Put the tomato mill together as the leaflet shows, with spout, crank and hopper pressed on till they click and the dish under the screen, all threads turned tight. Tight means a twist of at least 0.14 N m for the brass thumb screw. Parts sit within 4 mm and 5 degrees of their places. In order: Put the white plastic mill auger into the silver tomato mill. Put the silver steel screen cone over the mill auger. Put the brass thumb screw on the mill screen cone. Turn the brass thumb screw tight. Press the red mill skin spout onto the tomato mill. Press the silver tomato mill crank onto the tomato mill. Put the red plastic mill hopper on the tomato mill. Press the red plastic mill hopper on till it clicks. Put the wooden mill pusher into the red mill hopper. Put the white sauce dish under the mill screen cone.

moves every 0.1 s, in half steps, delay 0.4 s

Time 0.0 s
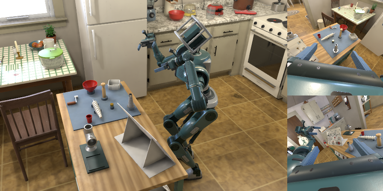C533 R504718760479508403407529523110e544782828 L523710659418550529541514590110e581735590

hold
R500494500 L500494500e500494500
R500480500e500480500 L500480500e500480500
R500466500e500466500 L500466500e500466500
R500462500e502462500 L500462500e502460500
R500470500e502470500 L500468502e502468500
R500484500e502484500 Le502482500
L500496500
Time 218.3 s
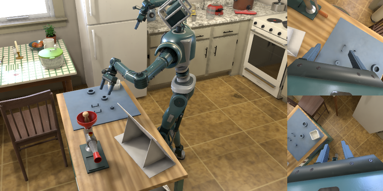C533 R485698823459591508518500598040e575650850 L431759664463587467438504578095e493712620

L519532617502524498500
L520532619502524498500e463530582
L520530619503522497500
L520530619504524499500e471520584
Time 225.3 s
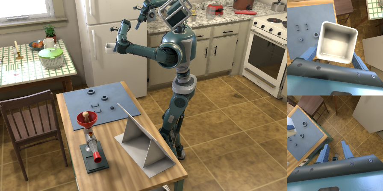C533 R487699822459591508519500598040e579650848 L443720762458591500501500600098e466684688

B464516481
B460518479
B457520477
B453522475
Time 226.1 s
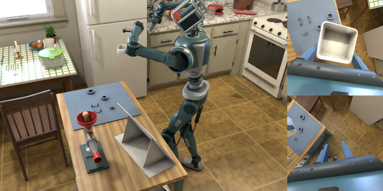C533 R518699808460591512529500596040e612650825 L469720753458591505511500599098e484684678

B441527469
B439529467
B436530466
B434531465
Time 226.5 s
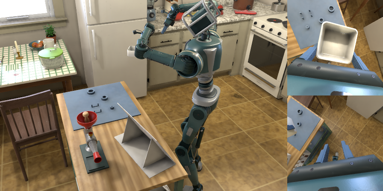C533 R544699794461591516537500593040e638650803 L490719744459591508520500598098e498684667

B434531465
B435531465
B434531465
B434531465
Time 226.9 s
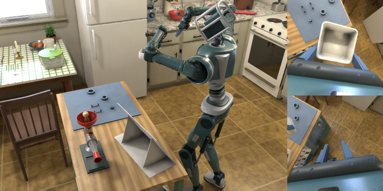C533 R571699776463591519546500589040e666650775 L512720731460591512529500596098e513684654

B434531465
B434531465
B434531465
B435531466
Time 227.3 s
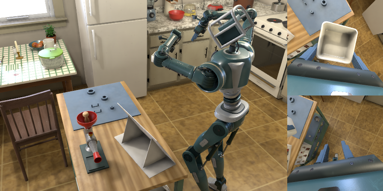C533 R599699753465591523556500583040e693650742 L536720714461591516540500592098e528684638

B438530467
B440528468
B440528468
B443526470
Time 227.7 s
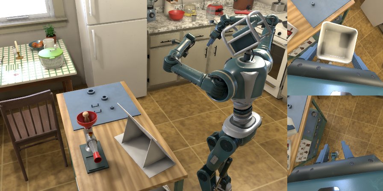C533 R624699726468591527564500577040e716650705 L557720695463591521549500587098e541684620

B446525472
B448524473
B452522474
B455521476
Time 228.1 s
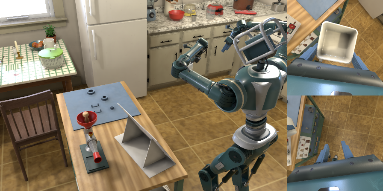C533 R644699700471591530572500570040e734650669 L574720675466591524558500582098e551684602

B458519478
B462517480
B465516482
B469514484
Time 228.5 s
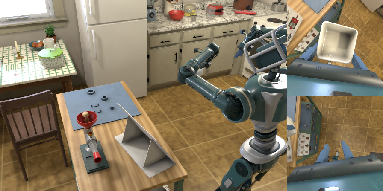C533 R661698673474591533578500563040e749650631 L589719655468591527565500576098e559684583

B473512486
B477510488
B481509490
B486506492
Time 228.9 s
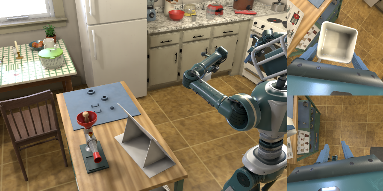C533 R670698655476591534581500558040e755650609 L597719642470591529570500572098e563684572

B491504495
B495502497
B497502498
B495505497
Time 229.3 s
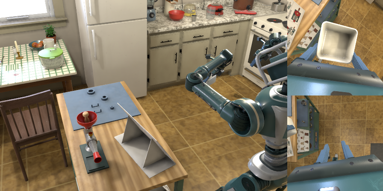C533 R675698645477591535583500555040e758650599 L602719634471591530572500570098e565684567

B489510493
B482515489
B477520485
B472525482
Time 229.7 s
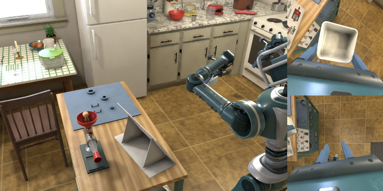C533 R676699642477591535584500554040e759650595 L603719632471591531573500569098e565684565

B468528479
B465531477
B462534475
B460537474
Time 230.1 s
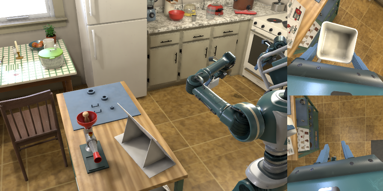C533 R678699633478591536586500552040e758650583 L604719625472591531575500566098e564684559

B459538473
B458537473
B459536473
B461535474
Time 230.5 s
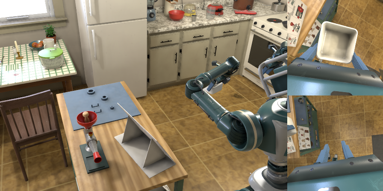C533 R680699613481591537589500546040e756650558 L606720610474591533579500561098e561684547

B463534475
B467530478
B471526481
B475523483
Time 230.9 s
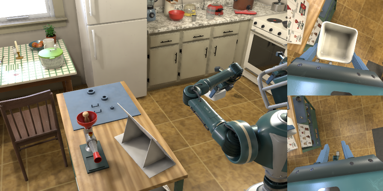C533 R680698588484591539592500538040e752650527 L606719591477591535584500554098e557684532

B480518487
B485513490
B491508494
hold
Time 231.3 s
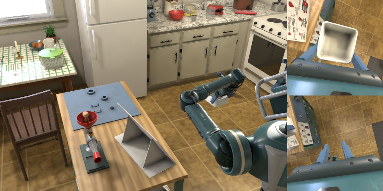C533 R678698568487591540595500532040e746650502 L605719576480591537588500548098e552684521

B499503499
B500507497
B500512494
B499517491
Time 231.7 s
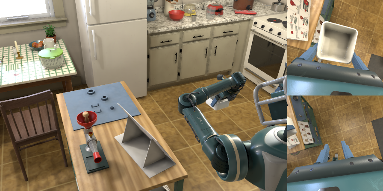C533 R677698558488591540596500529040e743650490 L604719569481591538589500545098e549684516

B499522489
B499526487
B499528486
B499531485
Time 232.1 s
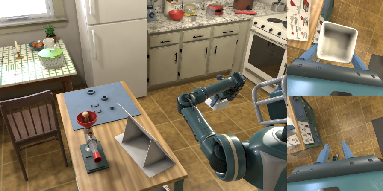C533 R676698558489591540596500528040e741650489 L603719570481591538589500545098e547684516

B500533484
B500535483
B500537482
B499537481
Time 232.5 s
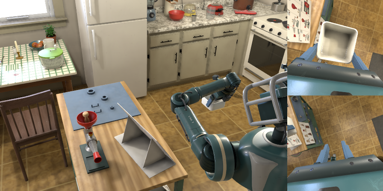C533 R669698555490591541597500524040e732650483 L597719569483591538591500541098e539684518

B499536482
B499535483
B500533484
B500531484
